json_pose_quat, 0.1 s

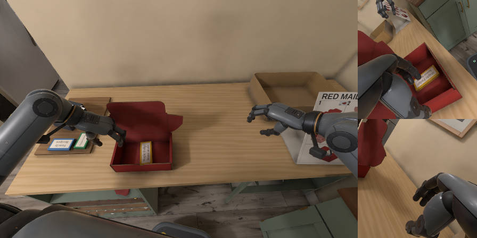R 499 -187 989, 23 30 -93, 58 72 38, 41, tips 17 18 123, 26 76 124, 6 76 124, -13 40 67. L 356 319 935, 1 0 -100, -31 95 0, 57, tips 17 -10 124, 27 -83 125, 6 -83 124, -13 -41 67. Base. Head 12 50. Camera 125 16 1409, 63 13 -77, 21 -98 0
{"right": {"position": [0.499, -0.187, 0.989], "rotation": [0.059, 0.324, 0.926, 0.183], "gripper": 0.041, "thumb": [0.017, 0.018, 0.123], "index": [0.026, 0.076, 0.124], "middle": [0.006, 0.076, 0.124], "ring": [-0.013, 0.040, 0.067]}, "left": {"position": [0.356, 0.319, 0.935], "rotation": [0.007, -0.157, 0.988, 0.000], "gripper": 0.057, "thumb": [0.017, -0.010, 0.124], "index": [0.027, -0.083, 0.125], "middle": [0.006, -0.083, 0.124], "ring": [-0.013, -0.041, 0.067]}, "base": [0.000, 0.000, 0.000], "head": [0.207, 0.873]}

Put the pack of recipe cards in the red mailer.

{"right": {"position": [0.499, -0.188, 0.989], "gripper": 0.042, "index": [0.027, 0.076, 0.124]}, "left": {"position": [0.337, 0.367, 0.939], "rotation": [0.003, -0.149, 0.989, 0.004], "middle": [0.006, -0.084, 0.124]}, "base": [0.000, 0.000, -0.001]}
